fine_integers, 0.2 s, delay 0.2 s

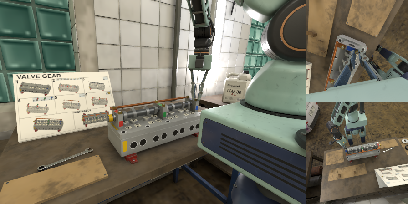R 397 -159 1000, 1 1 -100, -80 -60 -1, 12. Base. Camera -89 393 1159, 81 -52 -27, -53 -85 2
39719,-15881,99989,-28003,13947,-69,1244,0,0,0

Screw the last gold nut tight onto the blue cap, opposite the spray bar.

39623,-15767,99993,-18708,25155,97,761,5,3,1
